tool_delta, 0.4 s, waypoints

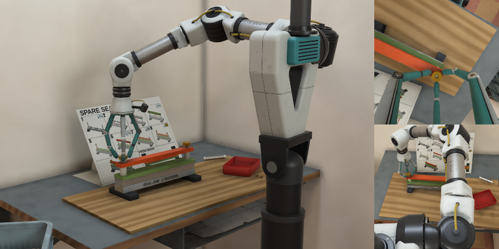R -214 521 1852, -1 100 0, -78 -1 -63, 34, tips 0 -23 199, 20 12 199, -20 12 199. Base. Camera 674, 0 22 98, 100 0 0

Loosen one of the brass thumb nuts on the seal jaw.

R500501500500500533477t500510497i487492496m513493496 B500500500
